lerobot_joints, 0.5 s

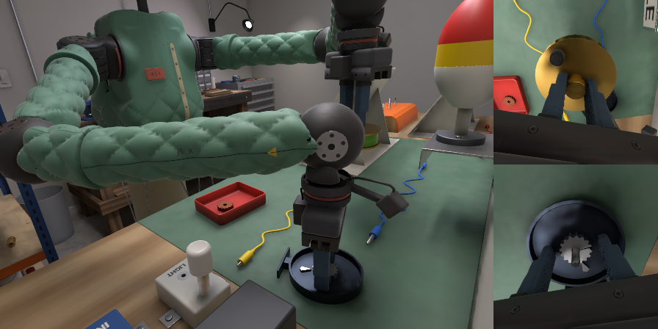R joints 69 29 -68 71 69 -93 14, 963 -198 867, 0 1 -100, 40 -92 -1, 55. L joints 88 19 -81 77 86 -98 130, 903 -18 1059, 0 0 -100, 95 -32 0, 23. Torso joints 674. Base. Camera 1154 -508 1174, -71 62 -34, 67 73 -8
{"right_j1.pos": 69.4, "right_j2.pos": 29.1, "right_j3.pos": -68.4, "right_j4.pos": 70.8, "right_j5.pos": 69.1, "right_j6.pos": -93.5, "right_j7.pos": 14.0, "right_grip.pos": 50, "left_j1.pos": 88.0, "left_j2.pos": 18.8, "left_j3.pos": -80.8, "left_j4.pos": 77.3, "left_j5.pos": 85.7, "left_j6.pos": -97.7, "left_j7.pos": 129.5, "left_grip.pos": 21, "t1.pos": 674.5, "forward.pos": 0.0, "left.pos": 0.0, "turn_left.pos": 0.0}

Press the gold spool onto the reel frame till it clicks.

{"right_j1.pos": 73.7, "right_j2.pos": 31.1, "right_j3.pos": -67.0, "right_j4.pos": 74.3, "right_j5.pos": 72.2, "right_j6.pos": -98.9, "right_j7.pos": 15.3, "right_grip.pos": 50, "left_j1.pos": 88.0, "left_j2.pos": 18.9, "left_j3.pos": -80.8, "left_j4.pos": 77.3, "left_j5.pos": 85.7, "left_j6.pos": -97.7, "left_j7.pos": 129.6, "left_grip.pos": 0, "t1.pos": 675.2, "forward.pos": 0.0, "left.pos": 0.0, "turn_left.pos": 0.0}
